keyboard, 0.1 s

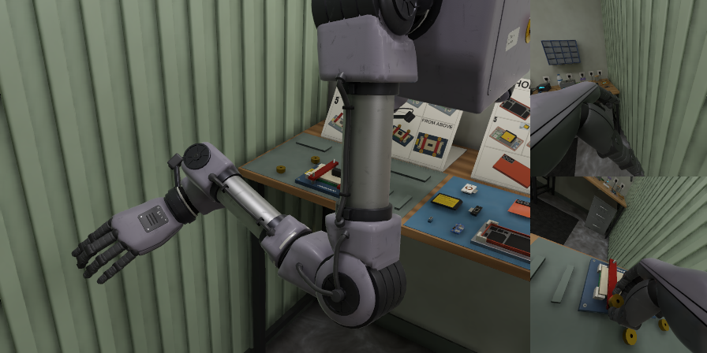R 265 717 1419, 1 100 0, -87 1 -50, 19, tips 15 30 124, 22 64 125, 5 63 125, -11 40 59, -27 37 54. L -267 567 810, -58 79 22, 63 26 73, 96, tips 15 12 123, 26 -105 124, 5 -106 125, -16 -106 122, -40 -102 103. Base. Camera 1630, 0 47 88, 100 1 0

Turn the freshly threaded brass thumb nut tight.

R> e10 x14 thumb 0 -1 1 middle 0 1 1 ring 0 0 -2 little 0 1 -1
